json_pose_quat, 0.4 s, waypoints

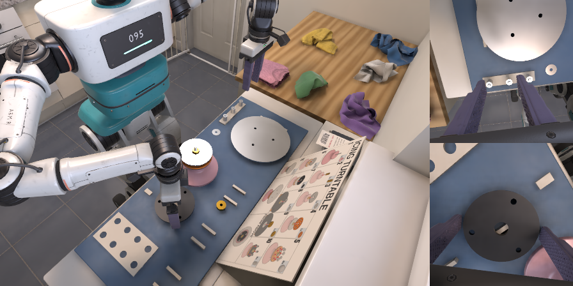R 450 -182 35, 0 0 -100, -74 67 0, 128. L 380 269 186, 0 0 -100, 6 -100 0, 50. Base. Camera 735 -376 746, -38 49 -78, 76 65 4
{"right": {"position": [0.450, -0.182, 0.035], "rotation": [0.002, 0.408, -0.913, 0.001], "gripper": 0.128}, "left": {"position": [0.380, 0.269, 0.186], "rotation": [0.001, -1.000, -0.028, -0.002], "gripper": 0.050}, "base": [0.000, 0.000, 0.000]}

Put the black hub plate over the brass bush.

{"right": {"position": [0.450, -0.183, 0.033], "rotation": [-0.001, 0.408, -0.913, -0.002], "gripper": 0.108}}
